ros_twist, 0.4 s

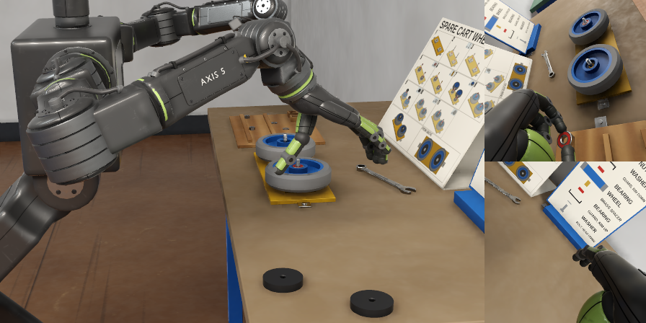R 422 -364 137, 0 0 -100, 96 27 0, 96, tips 15 -31 112, 21 124 112, 4 125 113, -12 125 110, -29 120 89. L 453 268 87, -1 -1 -100, -38 92 0, 8, tips 18 -30 107, 18 -62 108, 7 -45 63, -10 -43 56, -22 -42 51. Base. Camera 200 -1458 508, 8 95 -31, 100 -9 -2

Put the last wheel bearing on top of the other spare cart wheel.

right_twist: {linear: {x: 0.000, y: -0.001, z: 0.000}, angular: {x: 0.00, y: 0.00, z: 0.00}}
right_gripper: {position: 0.096}
right_thumb: {thumb_x: 0.000, thumb_y: 0.000, thumb_z: 0.000}
right_index: {index_x: 0.000, index_y: 0.000, index_z: 0.000}
right_middle: {middle_x: 0.000, middle_y: 0.000, middle_z: 0.000}
right_ring: {ring_x: 0.000, ring_y: 0.000, ring_z: 0.000}
right_little: {little_x: 0.000, little_y: 0.000, little_z: 0.000}
left_twist: {linear: {x: -0.036, y: -0.226, z: 0.000}, angular: {x: 0.02, y: 0.03, z: 0.00}}
left_gripper: {position: 0.000}
left_thumb: {thumb_x: 0.000, thumb_y: 0.000, thumb_z: 0.000}
left_index: {index_x: 0.000, index_y: 0.000, index_z: 0.000}
left_middle: {middle_x: 0.000, middle_y: 0.000, middle_z: 0.000}
left_ring: {ring_x: 0.000, ring_y: 0.000, ring_z: 0.000}
left_little: {little_x: 0.000, little_y: 0.000, little_z: 0.000}
cmd_vel: {linear: {x: 0.000, y: 0.000}, angular: {z: 0.000}}
